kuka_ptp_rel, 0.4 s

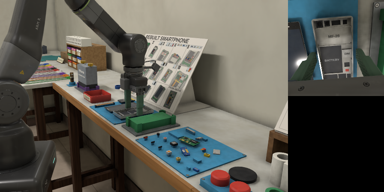R joints -32 29 101 0 50 9, 440 161 24, -1 0 -100, 40 -92 0, 72. Torso joints 345. Camera 340 -779 333, 14 95 -27, 99 -14 0

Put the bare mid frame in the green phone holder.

PTP_REL {A1 -0.17, A2 0.00, A3 0.42, A4 -0.44, A5 -0.72, A6 0.46}
GRIP(59.1)
